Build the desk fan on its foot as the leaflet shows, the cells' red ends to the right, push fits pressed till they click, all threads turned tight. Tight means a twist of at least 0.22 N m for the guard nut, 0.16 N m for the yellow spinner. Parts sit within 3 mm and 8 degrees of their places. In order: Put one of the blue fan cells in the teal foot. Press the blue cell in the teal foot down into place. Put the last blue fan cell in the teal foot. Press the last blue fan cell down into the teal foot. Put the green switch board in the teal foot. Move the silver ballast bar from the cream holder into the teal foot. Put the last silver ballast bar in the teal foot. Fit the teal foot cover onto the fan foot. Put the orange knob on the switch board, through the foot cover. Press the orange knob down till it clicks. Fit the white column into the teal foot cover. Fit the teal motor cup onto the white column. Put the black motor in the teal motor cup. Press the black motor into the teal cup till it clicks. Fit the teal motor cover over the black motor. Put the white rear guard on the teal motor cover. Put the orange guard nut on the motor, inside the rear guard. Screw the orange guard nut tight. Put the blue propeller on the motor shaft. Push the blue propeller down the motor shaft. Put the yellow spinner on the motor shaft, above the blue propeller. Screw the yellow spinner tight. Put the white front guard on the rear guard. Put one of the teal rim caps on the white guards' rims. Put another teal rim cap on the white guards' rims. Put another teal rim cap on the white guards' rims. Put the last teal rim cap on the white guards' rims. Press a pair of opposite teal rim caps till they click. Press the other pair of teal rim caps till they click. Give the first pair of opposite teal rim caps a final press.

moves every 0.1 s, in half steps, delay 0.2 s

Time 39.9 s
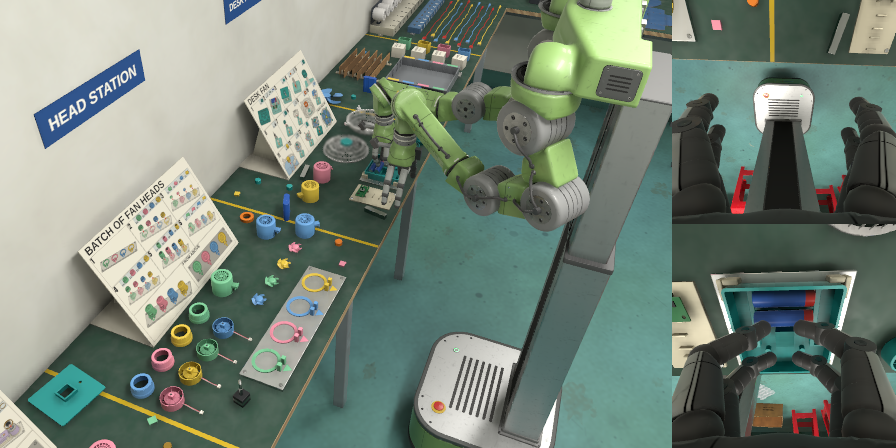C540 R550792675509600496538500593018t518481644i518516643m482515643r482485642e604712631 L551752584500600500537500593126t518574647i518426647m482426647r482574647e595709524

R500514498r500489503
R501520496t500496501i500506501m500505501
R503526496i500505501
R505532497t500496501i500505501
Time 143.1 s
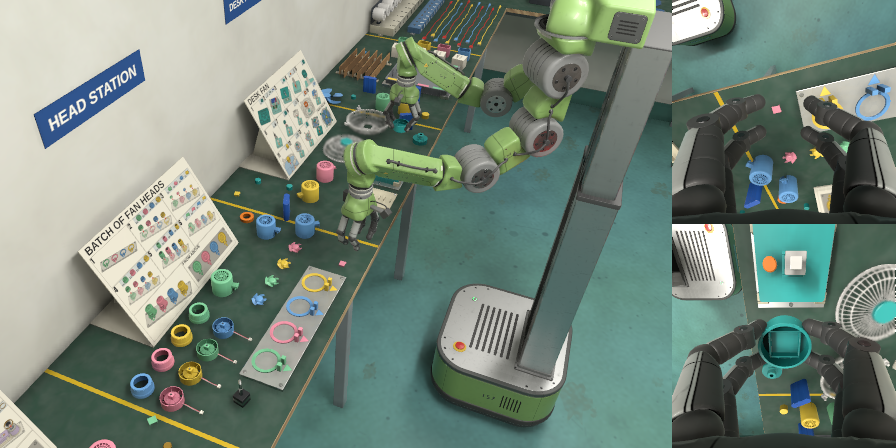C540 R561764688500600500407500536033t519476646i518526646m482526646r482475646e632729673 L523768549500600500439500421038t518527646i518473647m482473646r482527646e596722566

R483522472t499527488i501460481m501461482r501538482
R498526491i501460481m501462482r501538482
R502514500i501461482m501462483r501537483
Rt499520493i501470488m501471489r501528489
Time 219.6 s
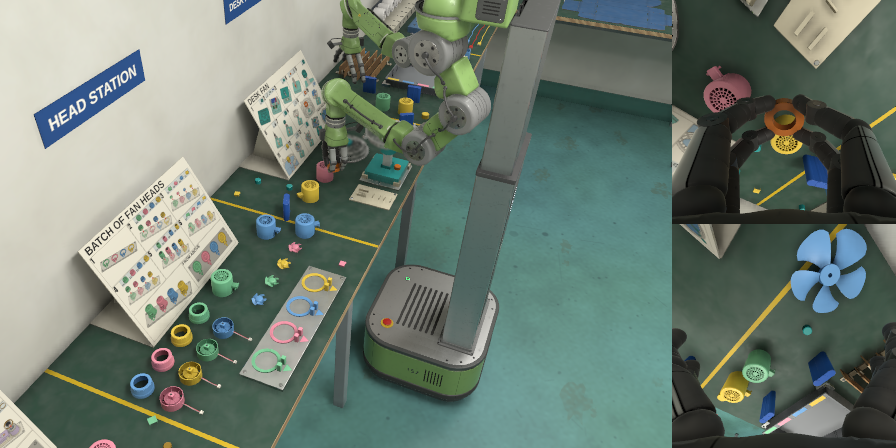C540 R520768792500600500463500593126t518403630i518597632m482597632r482403632e570719734 L507777646500600500530500405016t520515645i518484645m482483646r482518645e568727600

R500464498e498464500 L500466498i502527487m502529486r502470485e498464502
R501456496e498456500 L500458498i502528486m502529485r502471485e498456502
R503458496e500458500 L503460496i502528486m502529485r502471485e500458500
R503470496e500468500 L503470496i502528486m502529486r502471485e500470500
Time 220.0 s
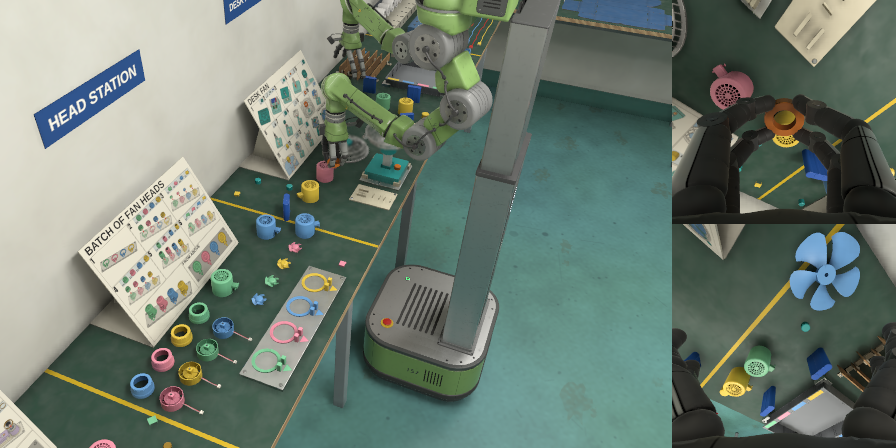C540 R520763792500600500463500593126t518403630i518597632m482597632r482403632e570715734 L507772646500600500530500405016t520515645i518484645m482483646r482518646e568723600

R500486498 L500486498i502528486m502529486r502471485
Li502528486m502529486r502471485
R500498498 Li502528486m502529486r502471485
Li502528486m502529486r502471485
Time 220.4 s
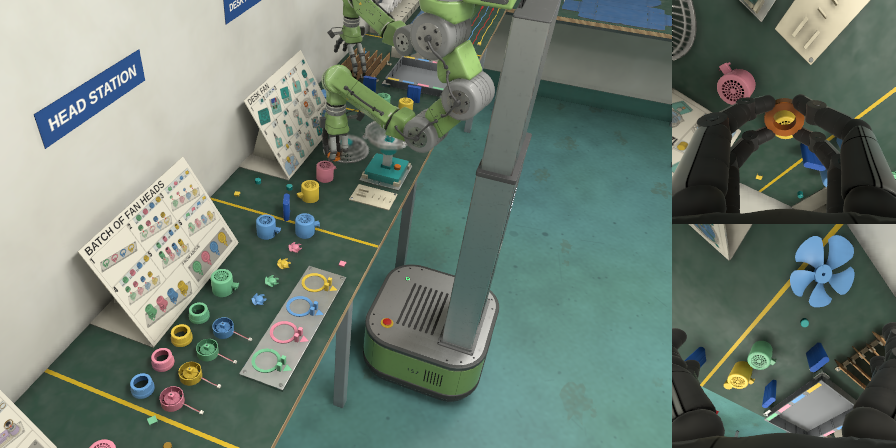C540 R520758792500600500463500593126t518403630i518597632m482597632r482403632e570709734 L507767646500600500530500405016t520515645i518484645m482483645r482518645e568716600

Li502528486m502529486r502471485
L503494496i502528486m502529486r502471485
L504476499500506500500i502528486m502529486r502471485
L504456503500516500500i502528486m502529486r502471485
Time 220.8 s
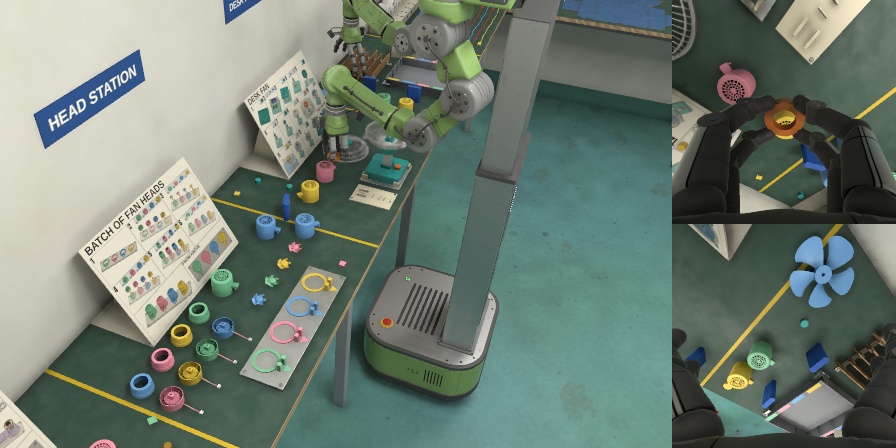C540 R520758792500600500463500593126t518403630i518597632m482597632r482403632e570709734 L507767646500600500530500405016t520515645i518484645m482483645r482517645e568717600

L510434512502528500500t497482492i502528486m502529486r502471485
L522424525500536500500i502528486m502529486r502471485
L538436544500544500500i502528486m502529486r502471485
L553456560500550498500i502528486m502529485r502471485
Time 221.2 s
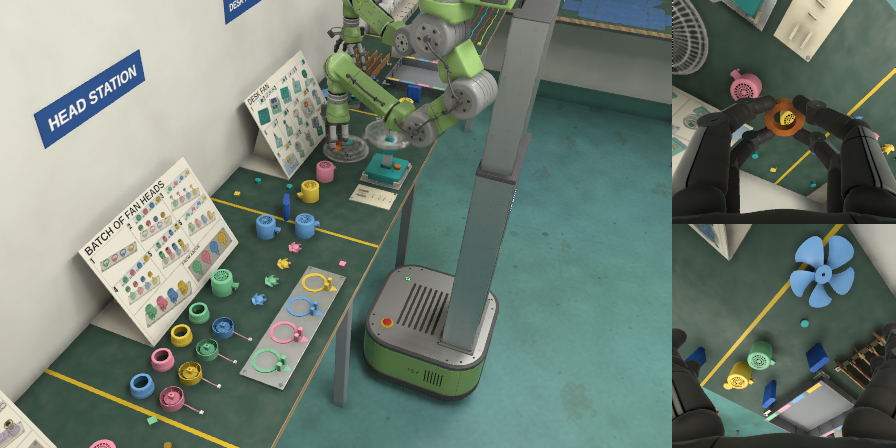C540 R520758792500600500463500593126t518403630i518597632m482597632r482403632e570709734 L508755648499600500515500401016t520515645i518484645m482483645r482517645e567713601

L567474564500550498500i502528486m502529485r502471485
L577486562500546498500i502528486m502529485r502471485
L583492555502538500500i502528486m502529485r502471485
L588494548502528498500i502528486m502529485r502471485
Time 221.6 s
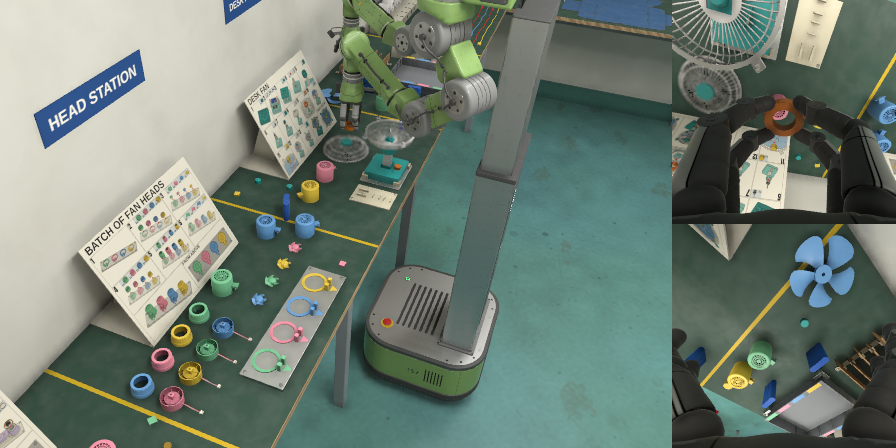C540 R520758792500600500463500593126t518403630i518597632m482597632r482403632e570709734 L521747661500600500478500402016t519516645i518484645m482483645r482517645e566707602

L592496539i503528486m503529485r502471485e504498501
L592496531i503528486m503529485r503471485e505494497
L580508520502500500500i503528486m503529485r503471485e505502495
L563524513i503528486m503529486r503471485e503512495
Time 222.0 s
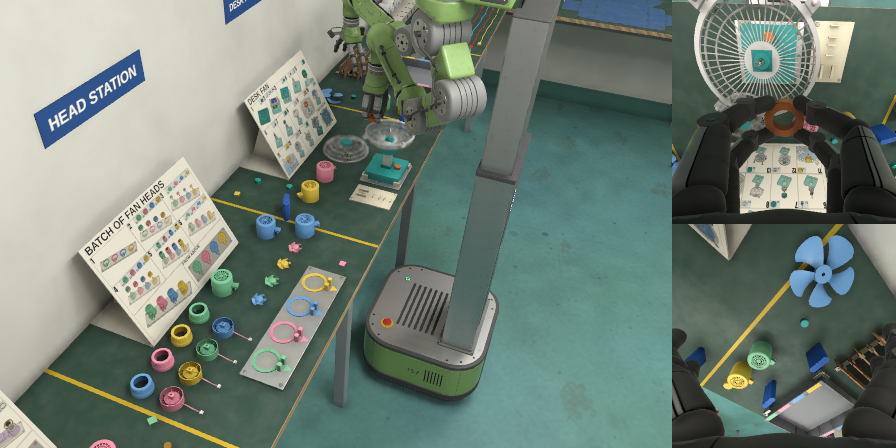C540 R520758792500600500463500593126t518403630i518597632m482597632r482403632e570709734 L540746672500600500462500407016t519516645i518484645m482483645r482517645e567706603

L536532505i503528486m503528486r503471486
L512530500i503528486m503528486r503471486
L502518498i503528486m503528486r503471486
L501506496500500498500i503528486m503528486r503471485
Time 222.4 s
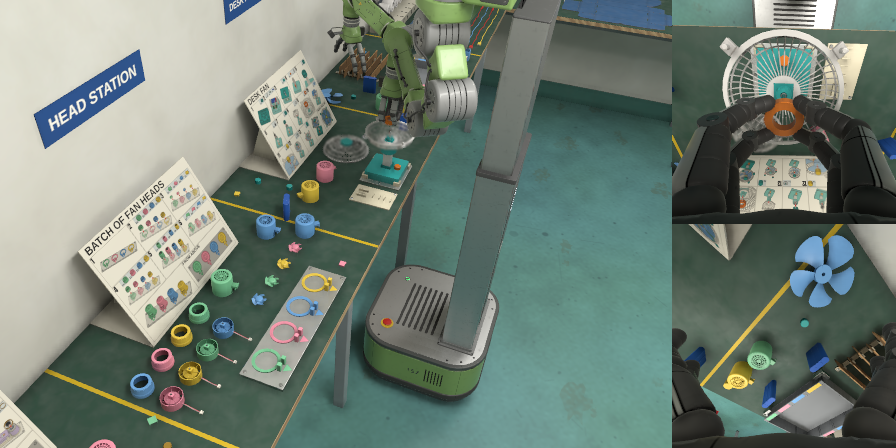C540 R520758792500600500463500593126t518403630i518597632m482597632r482403632e570709734 L551751675499600500462500407016t519516645i518484645m482483645r482517645e568708602

Li503528486m503528486r503471485
Li503528486m503528486r503471485
L502502498i503528486m503528486r503471485
L505518497i503528486m503528486r503471485
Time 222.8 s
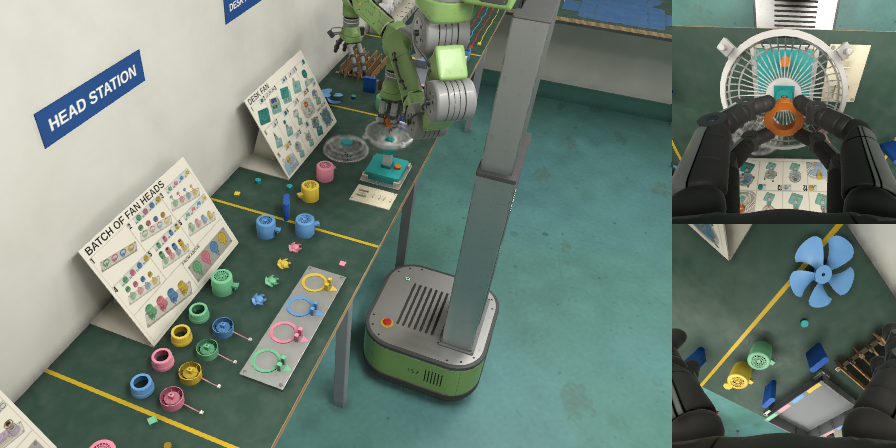C540 R520758792500600500463500593126t518403630i518597632m482597632r482403632e570709734 L551753675500600500462500407016t519516645i518484645m482483645r482517645e568709601

L505534495i503528486m503528486r503471485
L503540496i503528486m503528486r503471485
L503540496i503528486m503528486r503471485
L501530496i503528486m503528486r503471485
